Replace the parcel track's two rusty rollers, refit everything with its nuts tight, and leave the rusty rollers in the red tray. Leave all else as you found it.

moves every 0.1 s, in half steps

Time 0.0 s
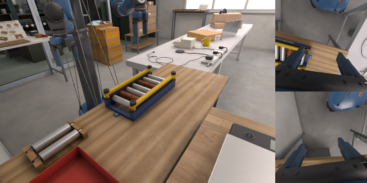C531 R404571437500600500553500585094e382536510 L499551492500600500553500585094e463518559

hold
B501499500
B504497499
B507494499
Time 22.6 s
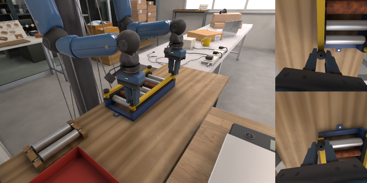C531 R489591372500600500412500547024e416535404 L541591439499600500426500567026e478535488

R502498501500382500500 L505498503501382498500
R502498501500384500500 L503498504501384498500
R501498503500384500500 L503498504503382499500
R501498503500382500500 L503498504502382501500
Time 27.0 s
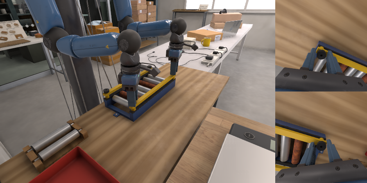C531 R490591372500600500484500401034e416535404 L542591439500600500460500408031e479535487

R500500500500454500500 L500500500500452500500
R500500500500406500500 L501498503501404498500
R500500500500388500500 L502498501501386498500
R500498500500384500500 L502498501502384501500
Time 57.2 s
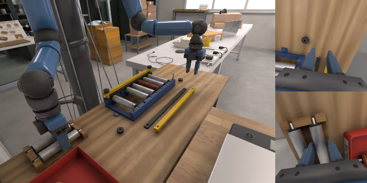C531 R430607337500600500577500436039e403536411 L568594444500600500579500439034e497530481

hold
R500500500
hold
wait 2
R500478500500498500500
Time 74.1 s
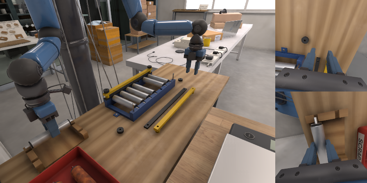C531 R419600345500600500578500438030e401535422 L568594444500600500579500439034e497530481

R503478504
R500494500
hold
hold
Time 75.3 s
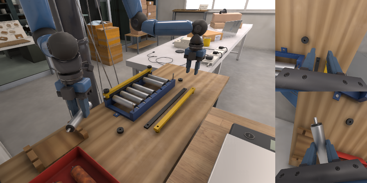C531 R448587353499600496600501493030e398535417 L568594443500600500579500439034e497530480

R599480570494430499500
R596484576495436497500
R593486581495444497500
R584492586497456496500
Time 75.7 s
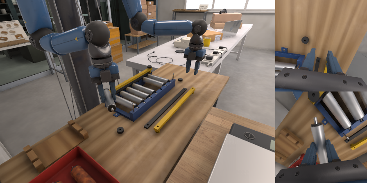C531 R469583370503600491593501538030e397535413 L568594444500600500579500439034e497530481

R576498588499466497500
R569498589499474497500
R567498588497476496500
R571500594497476496500
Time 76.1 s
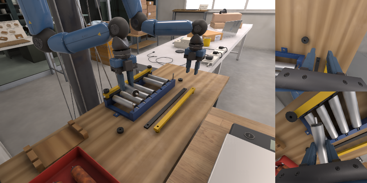C531 R485583389507599489583500556030e402536409 L568594444500600500579500439034e497530480

R578500603499474497500
R582500604499472497500
R579498601497472496500
R569498589497476496500
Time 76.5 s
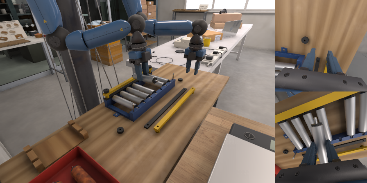C531 R502583412511599489570501572030e415535410 L568594444500600500579500439034e497530480

R556504576499480497500
R541522561501484498500
R528542546501490498500
R513558527501494498500
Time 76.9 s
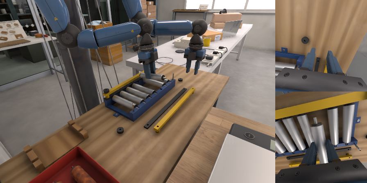C531 R511590424512599490562500579030e425533413 L568594444500600500579500439034e497530481

R498562513
R494552504
R495536502
R497516501
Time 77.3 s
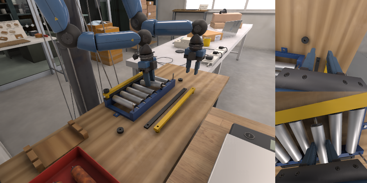C531 R510600425513599490561500579030e425533414 L568594444500600500579500439034e497530481

hold
hold
R497500501
R496500503
R494500504
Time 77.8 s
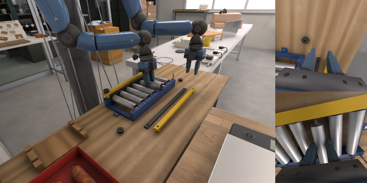C531 R509600426513599490561500579030e424533414 L568594444500600500579500439034e497530481

R491500504
R490500506501502503500
R492500507
R494502508503500504500
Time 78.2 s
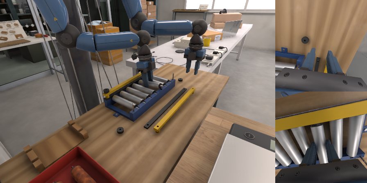C531 R507601427511599491562500579030e424534414 L568594444500600500579500439034e497530481

R495502506
R496502503504500505500
R496506503507500508500
R497508501509500509500
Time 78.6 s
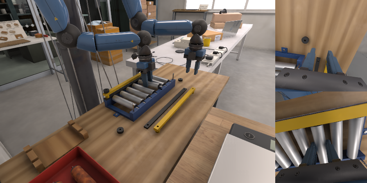C531 R506601428508600494562500579030e424533414 L568594444500600500579500439034e497530480

R499512502510500512500
R500516500511500514510
R503510499505500507507
hold
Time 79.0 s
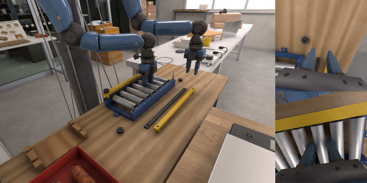C531 R507604428500600500561500579040e429532413 L568594444500600500579500439034e497530481

R500502500498500499500
hold
R497498501
hold
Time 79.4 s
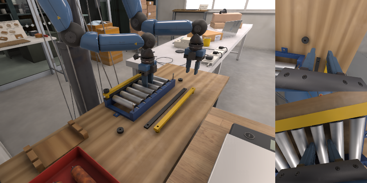C531 R506604428500600500561500579037e429532413 L568594444500600500579500439034e497530481

hold
hold
hold
hold
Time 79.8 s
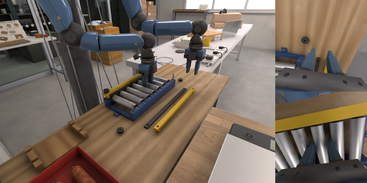C531 R506604428500600500561500579037e429532413 L568594444500600500579500439034e497530481

R500470500 L497498496
R499438497500498500500 L493498492
R499416484500482500500 L490500488
R498410463500462500500 L488500487
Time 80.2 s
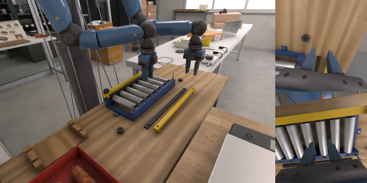C531 R506589425501600500553500585037e427533413 L566594442500600500579500438034e496530480

R496442433500446500500 L486500484
R493482404499436502500 L482500478
R493500391499430502500 L481498472
R495500387500428500500 L481498472
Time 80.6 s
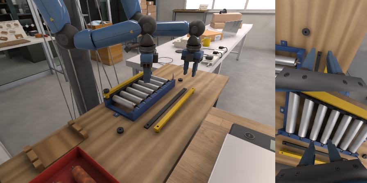C531 R505584405500600500507500600037e425533409 L562594437500600500579500439034e495531479

R495500378500424500500 L479502471
R494500371497418501500 L478506473
R494500376497420501500 L479512476
R495500383498426499497 L484516478
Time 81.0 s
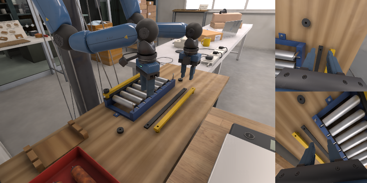C531 R504584377500600501449499586037e427532402 L558596431500600500579500439034e493531478

R494506401498436499500 L488520485
R495516421497448501500 L492522489
R499544445499464502500 L496520495
R499570466500478500500 L498516499
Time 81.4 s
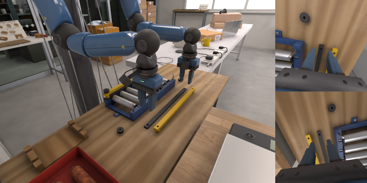C531 R503591362500600501423499564034e431531396 L556600429500600500579500439034e493531477

R499572484 L500512500
R500556496498498499500 L500508500
R499532502
hold
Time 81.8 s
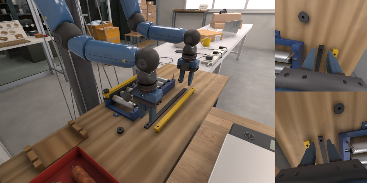C531 R503602360500600500421500562034e432530395 L556602429500600500579500439034e493530477

hold
hold
R499520497 L499520502
R499540497 L499540502
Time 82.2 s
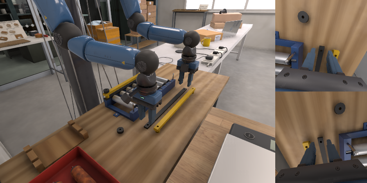C531 R503605360500600500421500562034e432530395 L556605429500600500579500439034e493530476

R499542497 L500542500
R501534498 L501532498
R500518500 L500518500
hold
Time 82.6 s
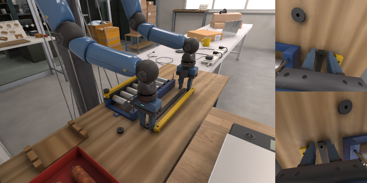C531 R503611360500600500421500562034e434529394 L556611429500600500579500439034e495530475

hold
R500498500500500500476 L499498502500500500475
hold
R500500500
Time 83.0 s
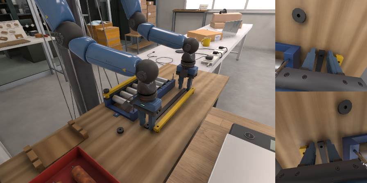C531 R503611360500600500421500562034e434529394 L556611429500600500579500439034e495530475

hold
hold
hold
hold
hold
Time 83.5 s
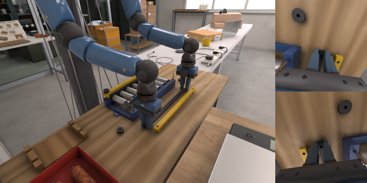C531 R503611360500600500421500562017e434529394 L556611429500600500579500439017e495530475

R500466500 L500466500
R500432500 L500432500
R499408502 L497408501
R493400505 L491400504
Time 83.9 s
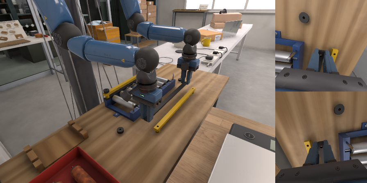C531 R503598360500600500421500562017e431531395 L556598429500600499579500439017e492531477

R473416522500500500500 L474416520
R454442537 L455444535502500501500
R454470537 L455470535
R464492531 L462492530
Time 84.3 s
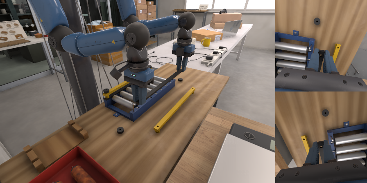C531 R495585366500600500422500562017e423533400 L549584435500600500579499438017e485533483

R468514527 L466516527
R469528525 L470530523
R481520515 L482522513
R495506506
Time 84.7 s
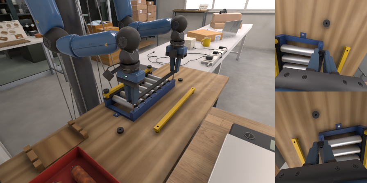C531 R489589371500600500422500562017e416535404 L543589440500600500579500438017e479535488

L499500502
hold
hold
R502500501 L500500500
R502502501 L500502500
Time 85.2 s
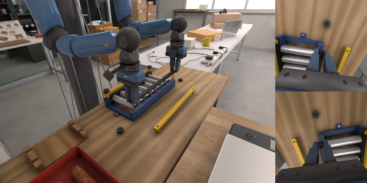C531 R489589371500600500421500562017e416535404 L543589440500600500579500438017e479535488

R502506501 L500506500
R502508501 L500508500
R500510500 L500510500
R499510502 L500512500
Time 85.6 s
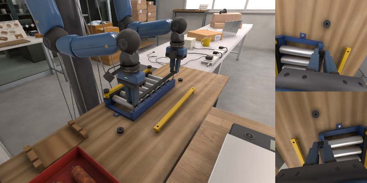C531 R489590371500600500421500562017e416535403 L543590440500600500579500438017e479535488

R500498500500500500500 L500500500
hold
hold
hold
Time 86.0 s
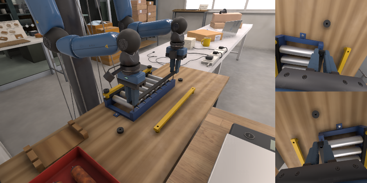C531 R489590371500600500421500562017e416535403 L543590440500600500579500439017e479535488

hold
hold
R503502499 L501502498
R504504497 L504504497
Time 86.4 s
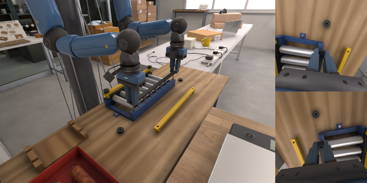C531 R489590371500600500421500562017e416535403 L543590440500600500579500438017e479535487

R504504500
R505504503 L504504500
R504504505 L504504502
R502504505 L503504504
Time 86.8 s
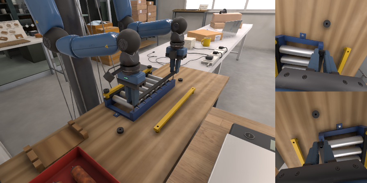C531 R489590371500600500421500562017e417535403 L543590440500600500579500438017e479535487

L500504504
R499504506 L497504505
R497504505
R496504503 L496504503
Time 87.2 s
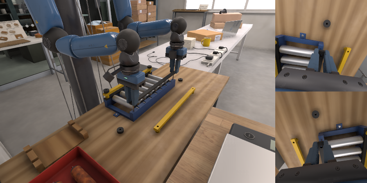C531 R489590371500600500421500562017e416535404 L543590440500600500579500438017e479535488

R497504501 L496504500
R498502499 L496504498
R499500497 L500500496
R502498496
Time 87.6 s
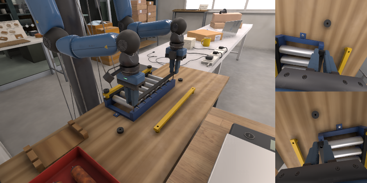C531 R489591371500600500421500562017e416535404 L543591440500600500579500438017e479535488

R504498497 L502498496
L504500497
R507500499 L505500498
R506500501 L506500501
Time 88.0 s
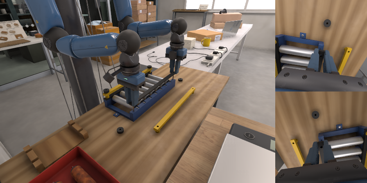C531 R489591371499600500421499562017e416535403 L543591440499600500579501438017e479535487

L504500500
R502500501 L502500501
hold
R502498501
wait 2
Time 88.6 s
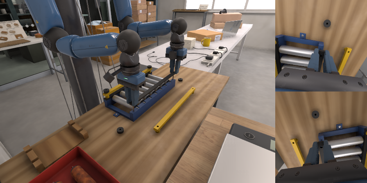C531 R489591371500600500421500562017e416535403 L543591440500600500579500438017e479535487

R502500501
hold
R502502501 L500502500
R502506501 L500506500
R502510501 L500510500
R502512501 L500512500
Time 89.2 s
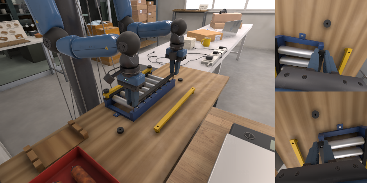C531 R489592371500600500421500562017e416535403 L543592440500600500579500438017e479535488

R502512501 L500512500
R502498501 L500500500
hold
hold
